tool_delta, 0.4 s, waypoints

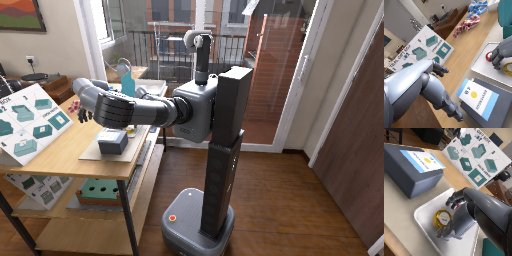R -365 629 1026, 1 100 -1, -97 0 -22, 66, tips 17 6 124, 27 87 124, 6 89 124, -16 88 121. L -456 495 845, 0 100 0, 87 0 -49, 96, tips 17 13 122, 29 -106 123, 6 -107 125, -18 -107 121. Base. Camera 679, 2 52 85, 100 -4 0

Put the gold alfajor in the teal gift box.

R499499523500500500497t500501500i500499500m500498500r500498500 B500500500
